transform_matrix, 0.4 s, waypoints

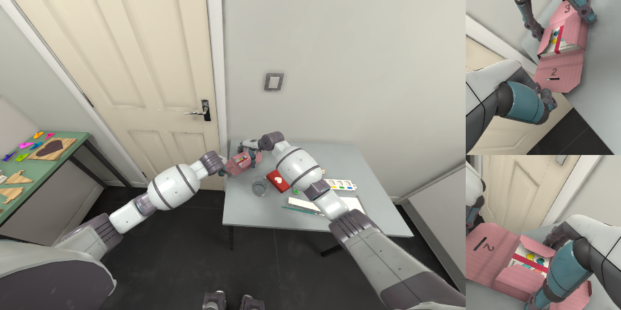R 733 -2 822, -4 10 -99, 77 63 3, 111, tips 21 -9 153, 30 122 154, 6 124 154. L 607 151 804, -4 20 -98, -99 13 7, 0, tips 47 -78 127, 30 -53 79, 8 -50 80. Base. Camera 116 9 1539, 66 8 -75, 12 -99 0
right matrix: -0.634 0.772 -0.043 0.733 0.766 0.635 0.104 -0.002 0.107 0.033 -0.994 0.822; gripper: 0.111; thumb: 0.021 -0.009 0.153; index: 0.030 0.122 0.154; middle: 0.006 0.124 0.154
left matrix: -0.144 -0.989 -0.042 0.607 -0.971 0.133 0.200 0.151 -0.192 0.069 -0.979 0.804; gripper: 0.000; thumb: 0.047 -0.078 0.127; index: 0.030 -0.053 0.079; middle: 0.008 -0.050 0.080
base: 0.000 0.000 0.000

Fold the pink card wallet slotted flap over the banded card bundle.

right matrix: -0.634 0.772 -0.042 0.733 0.766 0.635 0.105 -0.002 0.108 0.034 -0.994 0.823; gripper: 0.110; thumb: 0.021 -0.008 0.153; middle: 0.005 0.123 0.155
left matrix: -0.122 -0.991 -0.048 0.612 -0.974 0.110 0.200 0.144 -0.193 0.071 -0.979 0.831; thumb: 0.046 -0.082 0.125; index: 0.030 -0.053 0.080
